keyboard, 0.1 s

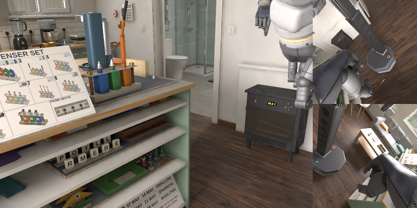R 557 99 1399, 0 100 0, -32 0 -95, 18, tips 15 24 124, 15 70 126, 7 43 74, -10 40 66, -21 39 59. L 271 161 443, 1 100 0, -74 1 -68, 22, tips 17 -21 106, 16 -73 108, 6 -43 74, -10 -40 66, -22 -39 60. Base. Camera 1247, -1 32 95, 100 3 0

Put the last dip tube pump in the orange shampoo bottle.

R> x1 B -20 5 1.2
